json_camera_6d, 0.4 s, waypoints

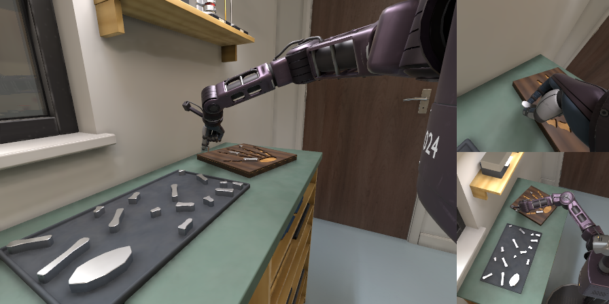R -81 -22 771, -30 89 34, 29 -25 92, 3, tips 13 27 105, 14 47 106, 6 37 59, -8 34 52, -18 34 47. Base. Camera 260, -2 -96 -26
{"arm": {"position": [-0.081, -0.022, 0.771], "rotation": [-0.909, -0.376, 0.180, 0.288, -0.254, 0.923], "gripper": 0.003, "thumb": [0.013, 0.027, 0.105], "index": [0.014, 0.047, 0.106], "middle": [0.006, 0.037, 0.059], "ring": [-0.008, 0.034, 0.052], "little": [-0.018, 0.034, 0.047]}, "base": [0.000, 0.000, 0.000]}

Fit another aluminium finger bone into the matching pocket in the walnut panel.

{"arm": {"position": [-0.023, -0.031, 0.860], "rotation": [-0.791, -0.444, 0.421, 0.554, -0.227, 0.801], "gripper": 0.000, "thumb": [0.013, 0.032, 0.104], "index": [0.014, 0.042, 0.104], "middle": [0.006, 0.037, 0.058], "ring": [-0.008, 0.034, 0.052], "little": [-0.018, 0.033, 0.047]}, "base": [0.000, 0.000, 0.000]}
